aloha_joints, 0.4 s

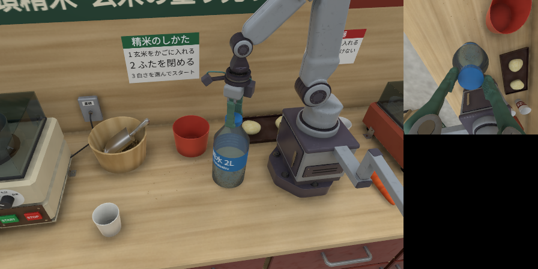R joints 2 0 136 -1 44 -149, 262 -9 272, -1 -1 -100, -53 -84 1, 50. Camera 453 634 800, -11 -73 -67, -99 14 1
[0.030, 0.008, 2.380, -0.010, 0.760, -2.600, 0.50]

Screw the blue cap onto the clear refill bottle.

[0.031, 0.026, 2.395, -0.009, 0.724, -2.601, 0.40]
